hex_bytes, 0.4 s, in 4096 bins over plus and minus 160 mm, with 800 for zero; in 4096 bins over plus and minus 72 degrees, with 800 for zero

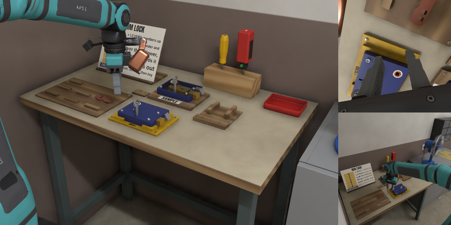R -160 502 1096, 1 100 0, -3 0 100, 33. Camera 582, 0 47 88, 100 0 0

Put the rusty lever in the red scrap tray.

9C79BE9AA7FA7F5AF2B3A
